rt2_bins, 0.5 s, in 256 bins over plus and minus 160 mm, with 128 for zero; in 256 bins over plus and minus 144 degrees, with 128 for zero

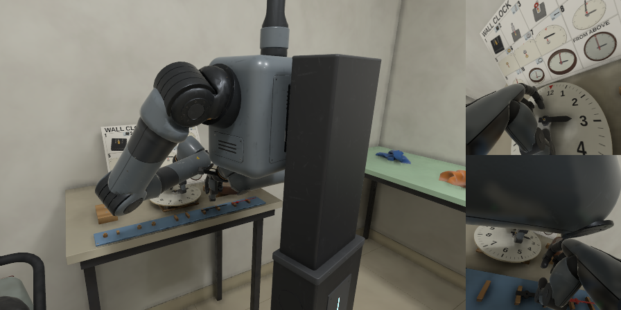R 359 -54 56, 25 8 -96, 83 -53 17, 8, tips 17 29 108, 25 63 108, 6 44 75, -13 40 66. L 508 3 41, 0 -1 -100, -97 -25 0, 23, tips 17 -18 107, 26 -72 108, 6 -43 70, -13 -41 62. Base. Camera -387 534 483, 70 -66 -27, -68 -73 1

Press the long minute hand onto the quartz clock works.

0 118 137 124 129 131 124 234 128 128 128 128 128 128 128 128 128 128 128 128 140 164 154 128 117 117 185 128 128 128 128 128 128 128 128 131 128 128 129 128 128 128
